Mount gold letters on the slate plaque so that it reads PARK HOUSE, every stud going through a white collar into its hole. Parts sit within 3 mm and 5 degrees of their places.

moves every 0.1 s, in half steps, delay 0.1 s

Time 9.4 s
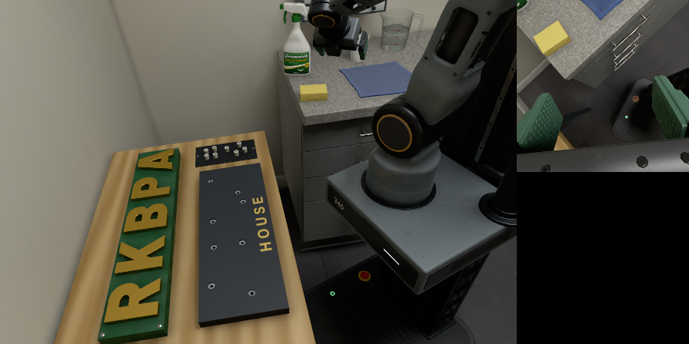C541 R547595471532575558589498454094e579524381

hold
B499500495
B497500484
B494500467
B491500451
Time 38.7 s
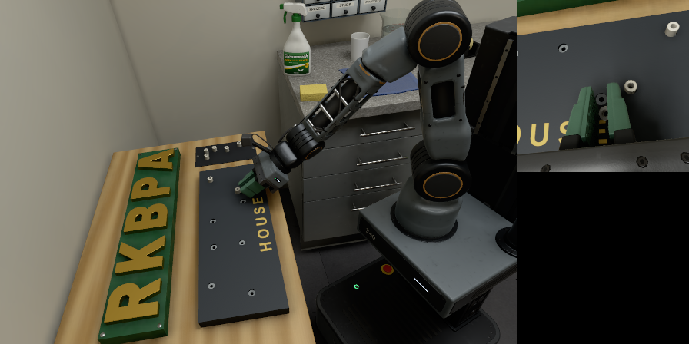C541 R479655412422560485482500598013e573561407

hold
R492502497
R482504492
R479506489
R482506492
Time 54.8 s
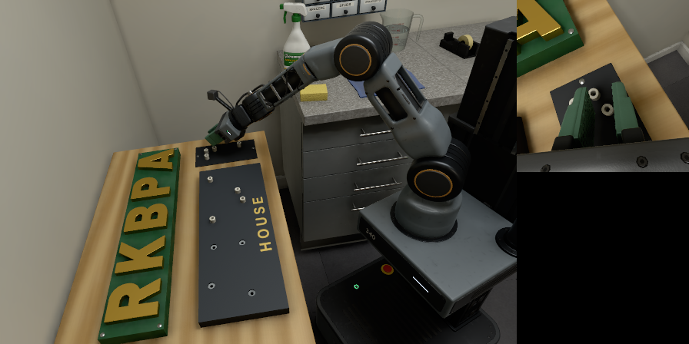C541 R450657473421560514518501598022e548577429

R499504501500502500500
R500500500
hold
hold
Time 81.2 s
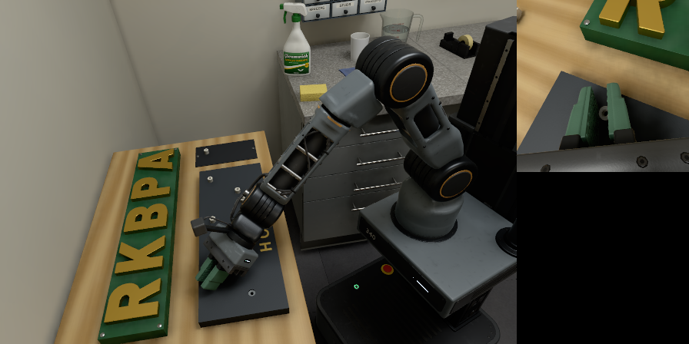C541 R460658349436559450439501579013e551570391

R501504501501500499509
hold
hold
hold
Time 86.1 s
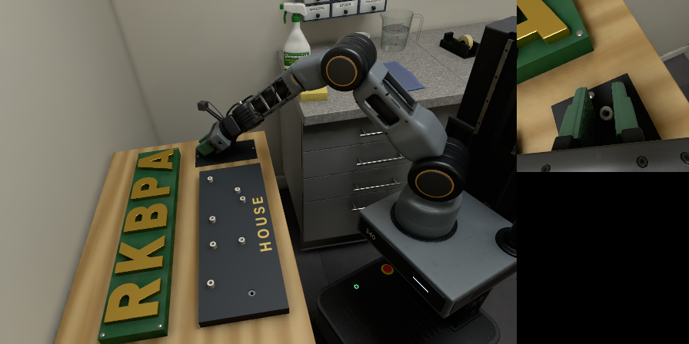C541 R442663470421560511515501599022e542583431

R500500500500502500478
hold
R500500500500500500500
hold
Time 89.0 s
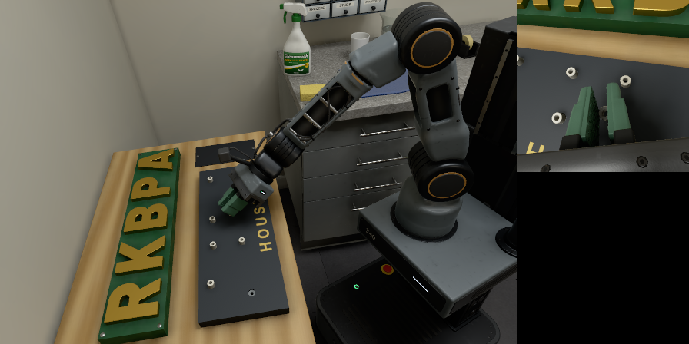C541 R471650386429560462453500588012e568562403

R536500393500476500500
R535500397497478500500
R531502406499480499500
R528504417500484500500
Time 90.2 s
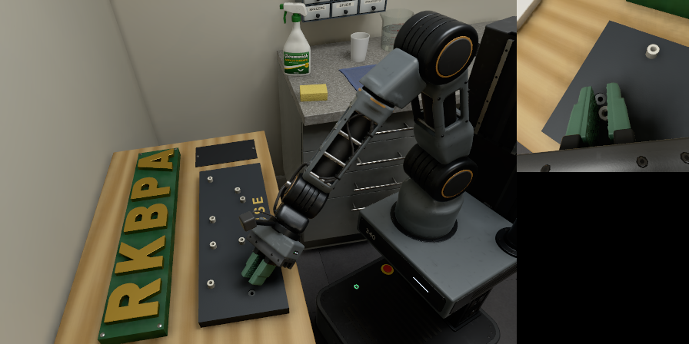C541 R484655348441560446432500574012e568563394

hold
R495502491
R491502484
R490504480
R490506482
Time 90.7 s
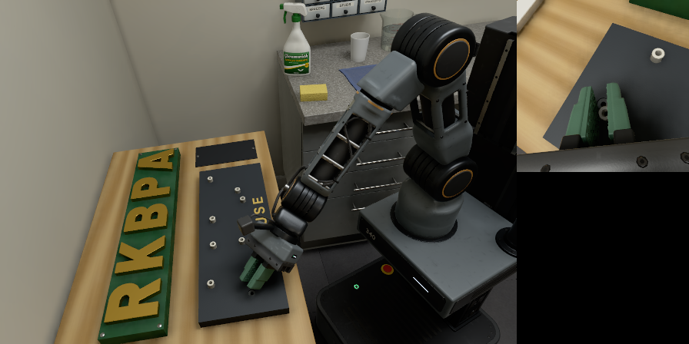C541 R483656346441560446432500574012e567563394

R492510488
R496512493
R497508497
R500506500
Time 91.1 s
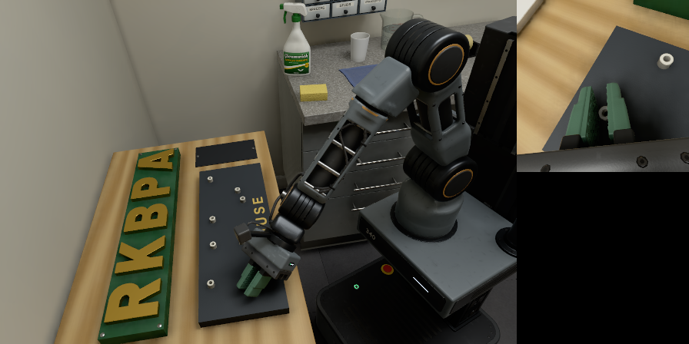C541 R482658343441560446432500574012e563564392

R500504500
hold
hold
R500502500499500499510
hold
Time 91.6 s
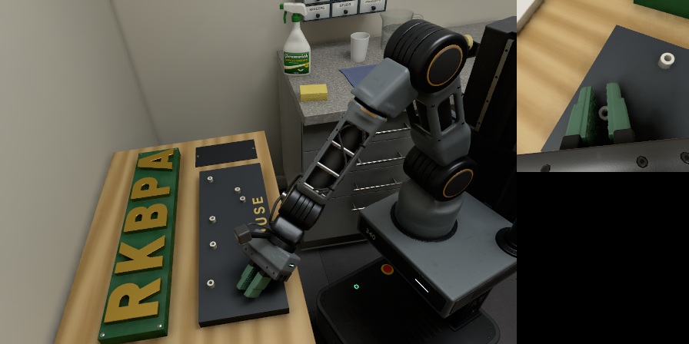C541 R482658343441560446432500574012e563565392

R500502500500500500500
hold
hold
hold
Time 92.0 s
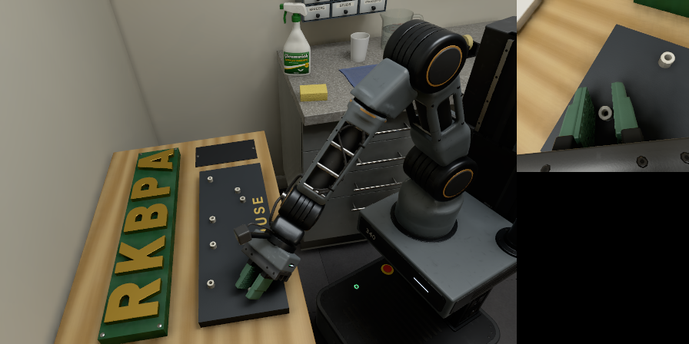C541 R482659343441560446432501574022e563565391

R500494500
R500484500
R499472501500502500512
R496460501501506501500
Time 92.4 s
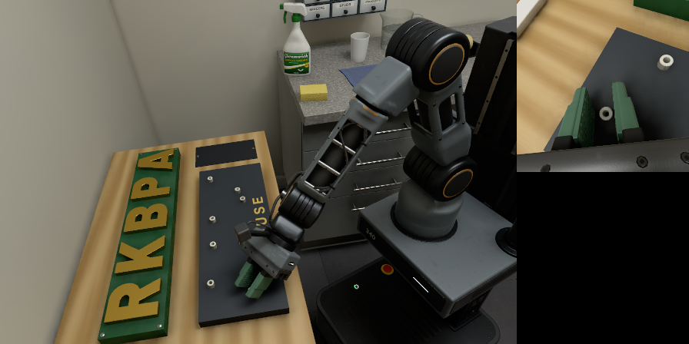C541 R482656343441560446432500574022e564564392

R482456497501512501500
R461458495501518499500
R440468492500524497500
R425478491500528494500
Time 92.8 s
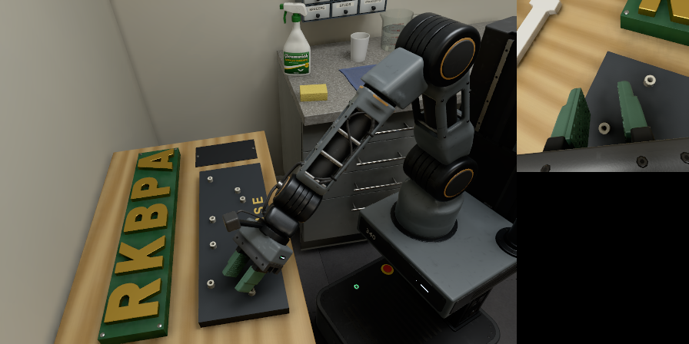C541 R476648342436560452440500580034e568563393

R418486489502530493500
R417490491502530493500
R418492492502532496500
R418494492500532497500
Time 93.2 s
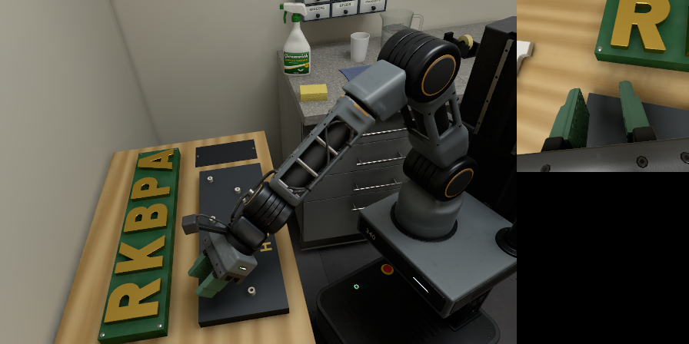C541 R459645340430564468459501591034e560567388

R421498492500528500500
R430500493500524500500
R444506494500520500500
R455512494501516501500
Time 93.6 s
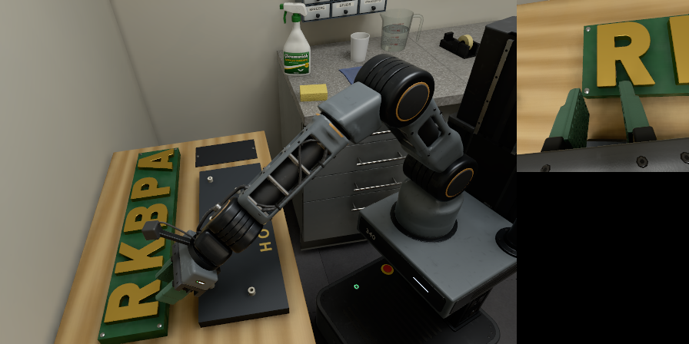C541 R443645338426565483478501598034e549574382

R465516496501514501500
R476516497503510500500
R487512498
R494504500500502500500
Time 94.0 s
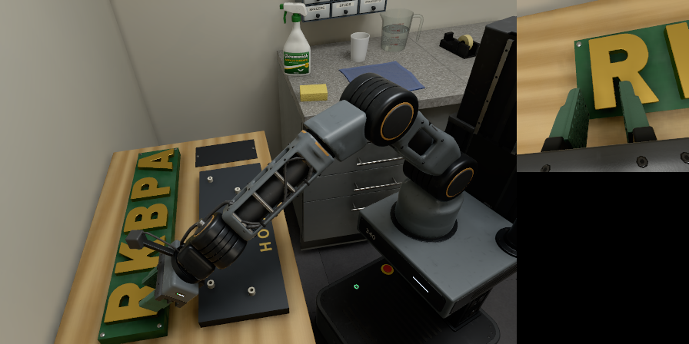C541 R437649337425565490487500599034e543580378

R499500501
hold
hold
R493506498
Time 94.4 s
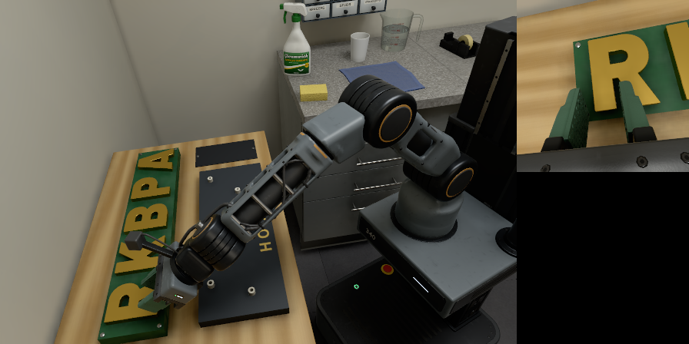C541 R436649337425565491487500599034e542580378

R486514496
R485522495
R488526495
R493526498
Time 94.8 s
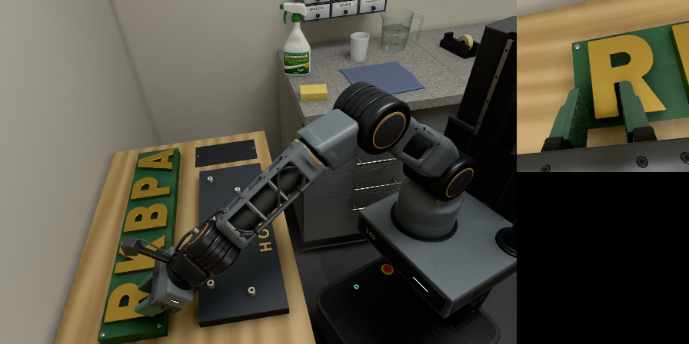C541 R434653337425565491487500599034e540583377

R497522500
R500516500
R500512500
R500508500
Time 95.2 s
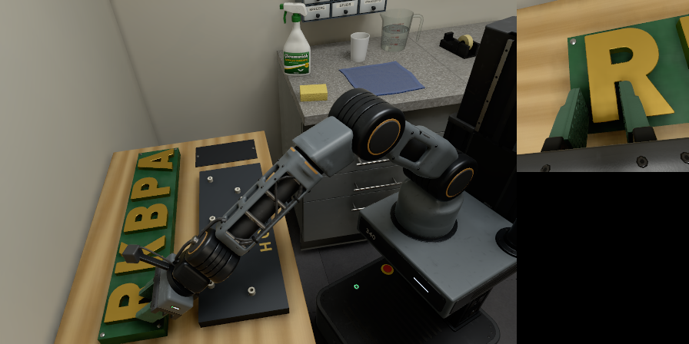C541 R433657336425565490487500599034e538585376

hold
hold
R500500500500500500466
hold
hold
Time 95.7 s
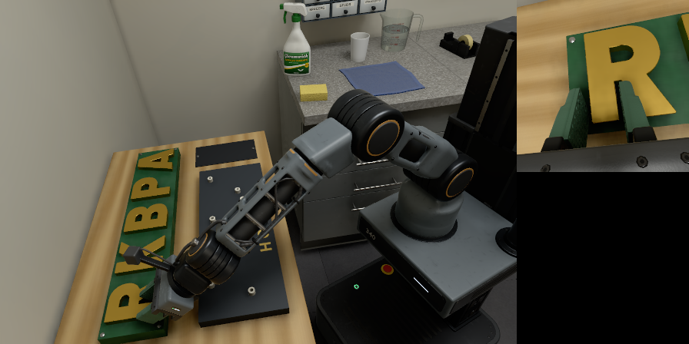C541 R433658337425565490487500599034e538586376

hold
hold
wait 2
R500494500
R500490500
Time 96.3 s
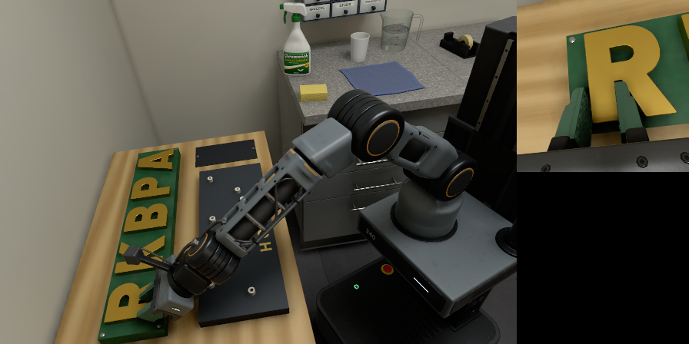C541 R433658337425565490487500599026e538586376

R500480500
R500470500
R500464500
R500460500
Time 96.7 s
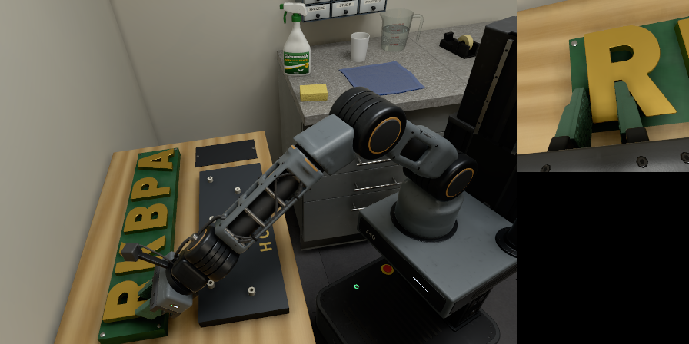C541 R433653337425565490487500599026e539584377

R501460501500500503500
R504460507498500504500
R516466524
R530472543500498500500
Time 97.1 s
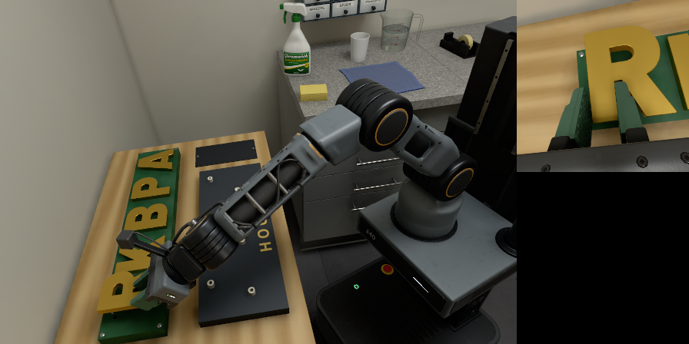C541 R434646337424564490487500599026e542581378

R547480565502498496500
R557486580502500496500
R562494589502500496500
R564498590502500496500
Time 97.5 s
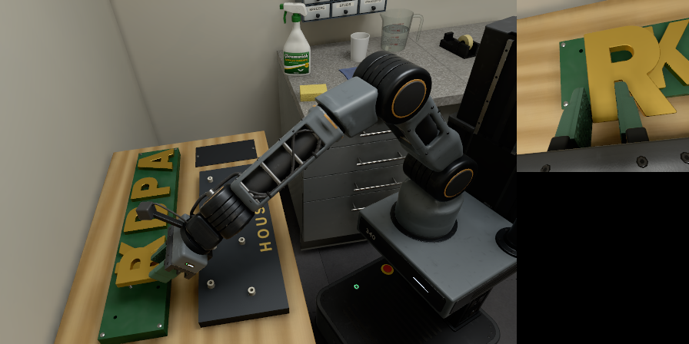C541 R442642350425565489486501599026e550572385

R565498592
R565498592
R564500590500502500500
R558502587
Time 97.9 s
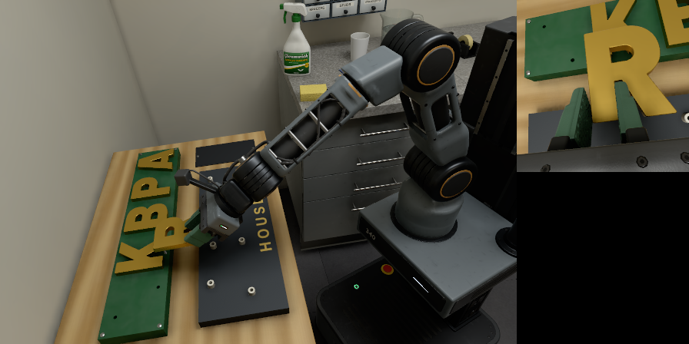C541 R456641369426567489486500599026e563564395

R555504580501502501500
R549504571
R541506562501502504500
R535508552
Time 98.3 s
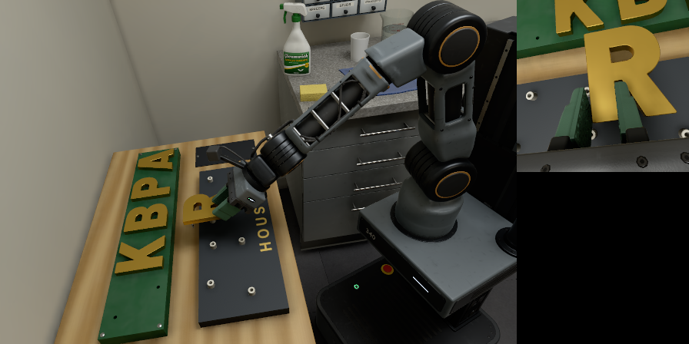C541 R469642387425566490488500599026e576560401

R529514541
R522516531
R513518521501500501500
R506514513
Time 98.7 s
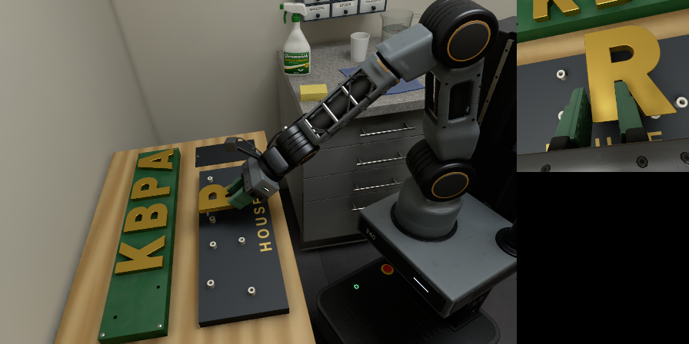C541 R474645395425565491488500599026e579560402

R502508506
hold
hold
hold
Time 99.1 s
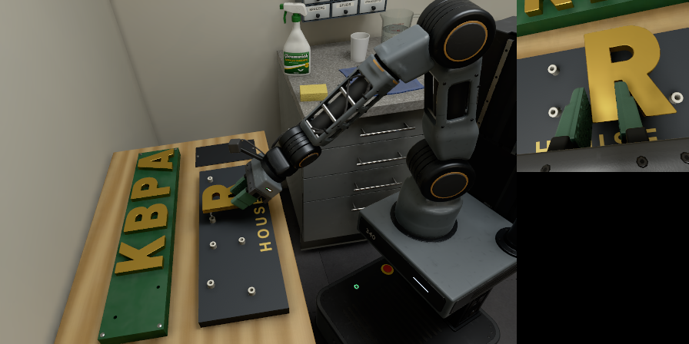C541 R475647396424565491488500599026e578560402

R500504500
R500510500
R500512500
R501508501
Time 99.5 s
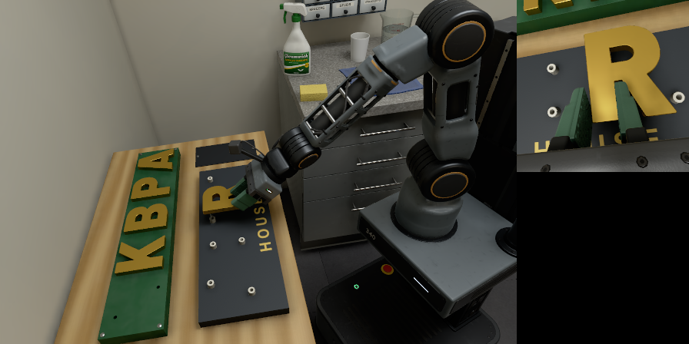C541 R475648396424565491488500599026e577560402

R501508501
R501510501
R500512500
R500510500
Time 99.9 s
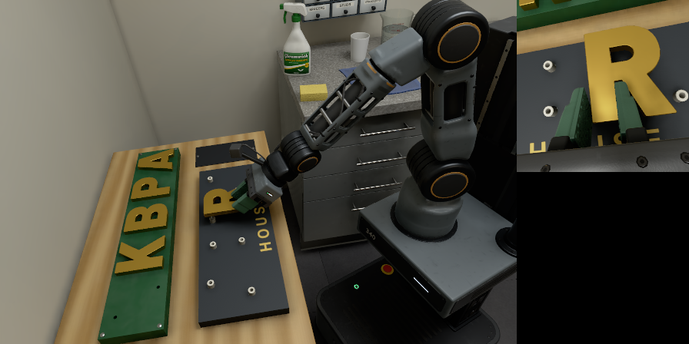C541 R475651396424565491488500599026e575560402

R500508500
R500506500
R500506500
R500506500
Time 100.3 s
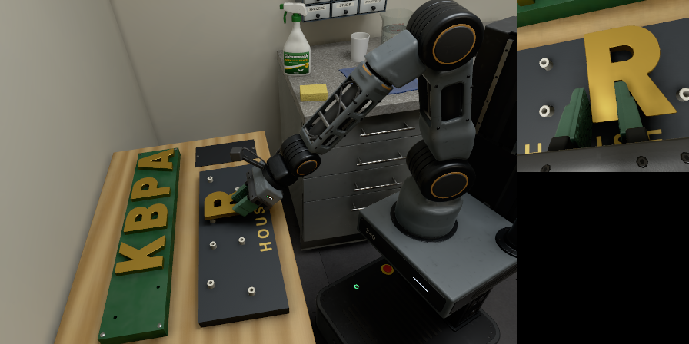C541 R475653396424565491488500599026e573561402

hold
hold
hold
R500504500
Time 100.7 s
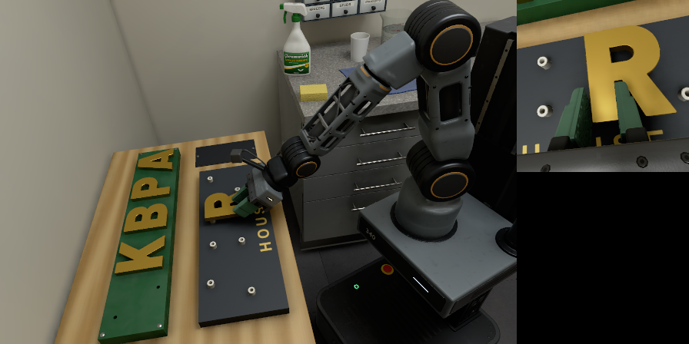C541 R475654396424565491488500599026e573561402

R501510501
R501510501
R500508500499500501510
R500504500499500501508
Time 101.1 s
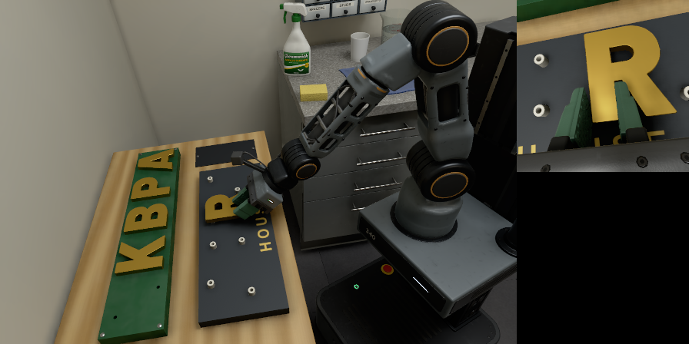C541 R475656396424565491488500599026e571561402

R500502500500500500500
hold
R500498500
R500488500499498499500
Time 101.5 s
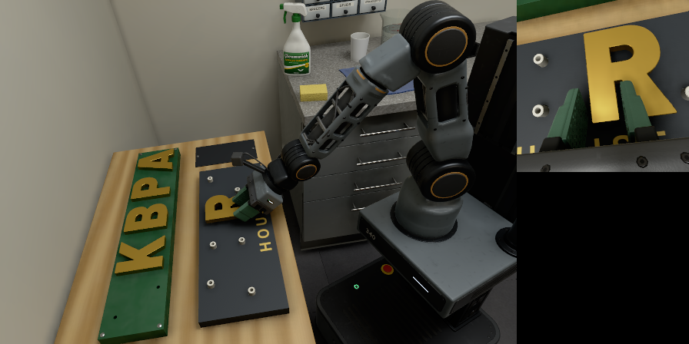C541 R475656396424565491488500599035e571561402

R499476501
R492464509500502500500
R481458517500504503500
R462466536500506503500
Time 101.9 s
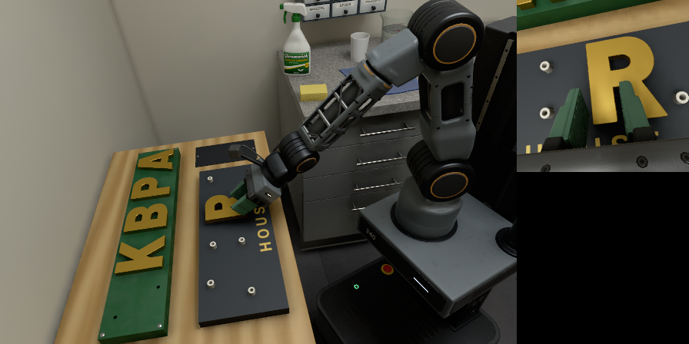C541 R474650398424565491488501599034e574561402

R446476553501508501500
R431486567501510501500
R425490572500512503500
R420492576500514503500
